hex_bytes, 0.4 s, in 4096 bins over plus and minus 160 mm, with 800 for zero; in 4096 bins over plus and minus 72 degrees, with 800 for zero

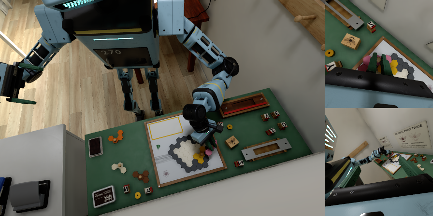R -475 465 335, 98 7 -17, -19 38 -91, 110. L 183 770 185, 44 76 -47, -73 0 -69, 12. Base. Camera 847, -5 89 45, 100 6 0

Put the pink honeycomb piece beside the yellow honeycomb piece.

800800800800800800000696BDA75590980B6CFEE4800800800
